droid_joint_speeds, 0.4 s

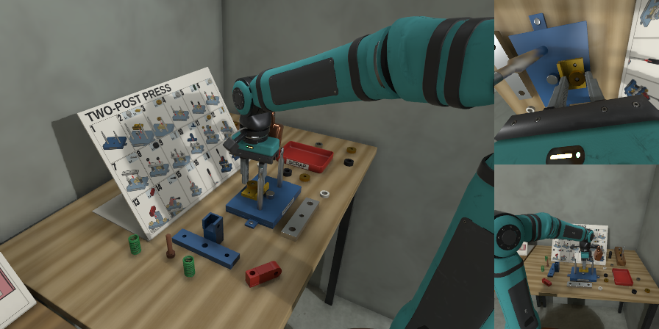R joints 44 -9 122 0 66 58, 403 -330 52, 0 0 -100, 98 -20 0, 33. Camera 245 383 530, 20 -84 -51, -97 -24 1

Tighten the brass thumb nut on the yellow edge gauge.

[0.00, 0.00, 0.00, 0.00, 0.00, -1.89, 0.70]
